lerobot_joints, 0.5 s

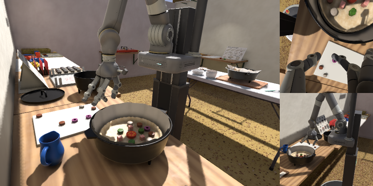R joints -4 23 -7 140 7 18 -31, 404 -14 142, 2 1 -100, 98 21 2, 33, tips 0 -29 176, 30 122 159, 0 27 178, -30 125 157. Torso joints 836. Base. Camera 810 601 439, -66 -66 -35, -72 70 5
{"j1.pos": -3.7, "j2.pos": 23.1, "j3.pos": -6.9, "j4.pos": 140.2, "j5.pos": 7.2, "j6.pos": 18.5, "j7.pos": -30.9, "grip.pos": 22, "thumb_x.pos": 0.0, "thumb_y.pos": -29.3, "thumb_z.pos": 175.8, "index_x.pos": 30.3, "index_y.pos": 122.4, "index_z.pos": 159.1, "middle_x.pos": 0.0, "middle_y.pos": 27.2, "middle_z.pos": 178.3, "ring_x.pos": -30.3, "ring_y.pos": 124.6, "ring_z.pos": 156.9, "t1.pos": 836.4, "forward.pos": 0.0, "left.pos": 0.0, "turn_left.pos": 0.0}

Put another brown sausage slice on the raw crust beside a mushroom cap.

{"j1.pos": 19.2, "j2.pos": 33.5, "j3.pos": -0.8, "j4.pos": 134.6, "j5.pos": 2.1, "j6.pos": 12.9, "j7.pos": -53.8, "grip.pos": 22, "thumb_x.pos": 0.0, "thumb_y.pos": -29.2, "thumb_z.pos": 175.9, "index_x.pos": 30.3, "index_y.pos": 125.9, "index_z.pos": 155.7, "middle_x.pos": 0.0, "middle_y.pos": 27.3, "middle_z.pos": 178.3, "ring_x.pos": -30.3, "ring_y.pos": 124.6, "ring_z.pos": 156.8, "t1.pos": 835.9, "forward.pos": 0.0, "left.pos": 0.0, "turn_left.pos": 0.0}
